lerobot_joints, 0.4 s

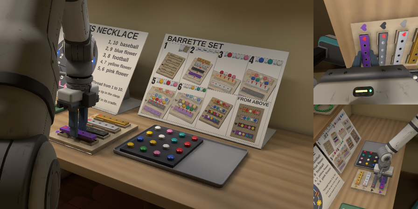R joints -57 40 94 1 46 122, 374 483 38, -1 0 -100, 91 42 -1, 23. Torso joints 443. Camera -9 -343 419, 58 75 -31, 80 -59 8
{"j1.pos": -56.8, "j2.pos": 40.4, "j3.pos": 94.1, "j4.pos": 0.7, "j5.pos": 46.0, "j6.pos": 121.7, "grip.pos": 21, "t1.pos": 443.1}

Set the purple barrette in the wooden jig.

{"j1.pos": -56.8, "j2.pos": 41.1, "j3.pos": 94.3, "j4.pos": 0.7, "j5.pos": 45.1, "j6.pos": 121.7, "grip.pos": 0, "t1.pos": 443.1}
